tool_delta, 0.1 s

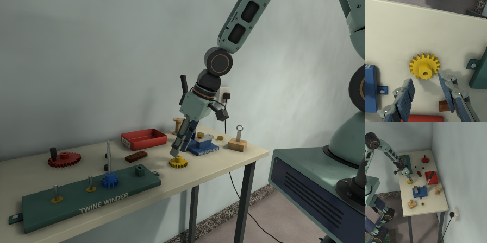R 5 256 608, -30 94 17, -47 1 -88, 44. Camera 316, 1 27 96, 100 -5 0

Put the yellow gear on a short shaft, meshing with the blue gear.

R502500507
